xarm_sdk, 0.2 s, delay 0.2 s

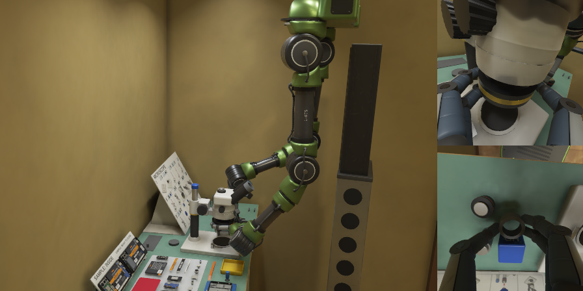R 385 -110 827, 1 2 -100, -33 95 1, 32, tips 0 -23 144, 12 26 146, -12 25 146. L 364 77 884, 77 -62 -16, -61 -78 10, 71, tips 0 46 145, 12 -53 147, -12 -32 145. Base. Camera -105 1579 1591, 31 -92 -23, -95 -32 3
right.set_servo_cartesian([385.1, -110.2, 827.3, 179.3, 0.8, -161.0])
right.set_gripper_position(214)
right.move_thumb(0.0, -23.3, 144.2)
right.move_index(11.5, 26.3, 146.5)
right.move_middle(-11.5, 25.0, 146.5)
left.set_servo_cartesian([363.7, 76.8, 883.6, 147.4, -79.1, -5.7])
left.set_gripper_position(479)
left.move_thumb(0.0, 45.8, 145.3)
left.move_index(11.5, -52.6, 146.8)
left.move_middle(-11.5, -32.2, 145.5)
base.move(0.0, 0.0, 0.0)

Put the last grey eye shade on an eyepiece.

right.set_servo_cartesian([339.1, -91.5, 913.5, 167.1, 8.7, -185.7])
right.set_gripper_position(115)
right.move_thumb(0.0, 0.8, 134.2)
right.move_index(11.5, 4.8, 139.6)
right.move_middle(-11.5, 4.3, 139.7)
left.set_servo_cartesian([363.5, 76.9, 884.0, 148.6, -79.1, -6.9])
left.set_gripper_position(382)
left.move_thumb(0.0, 32.4, 144.6)
left.move_index(11.5, -29.0, 145.7)
left.move_middle(-11.5, -30.7, 145.3)
